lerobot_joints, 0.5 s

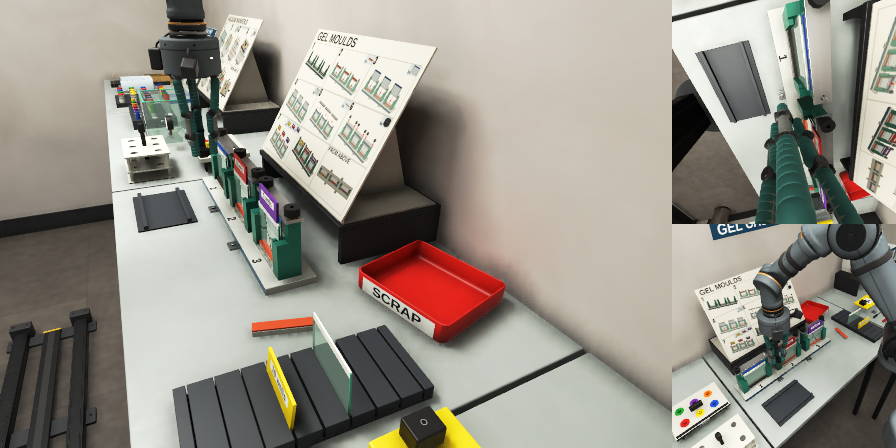R joints -7 -19 28 105 -15 55 -108, 539 179 137, 0 0 -100, 86 50 0, 23. Torso joints 751. Base. Camera 410 -656 399, 40 79 -47, 90 -44 2
{"j1.pos": -7.5, "j2.pos": -18.8, "j3.pos": 27.9, "j4.pos": 105.1, "j5.pos": -14.9, "j6.pos": 54.7, "j7.pos": -108.3, "grip.pos": 18, "t1.pos": 750.7, "forward.pos": 0.0, "left.pos": 0.0, "turn_left.pos": 0.0}

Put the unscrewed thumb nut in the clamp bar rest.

{"j1.pos": -14.4, "j2.pos": -10.8, "j3.pos": 24.9, "j4.pos": 126.0, "j5.pos": -8.7, "j6.pos": 33.7, "j7.pos": -42.6, "grip.pos": 11, "t1.pos": 750.7, "forward.pos": 0.0, "left.pos": 0.0, "turn_left.pos": 0.0}
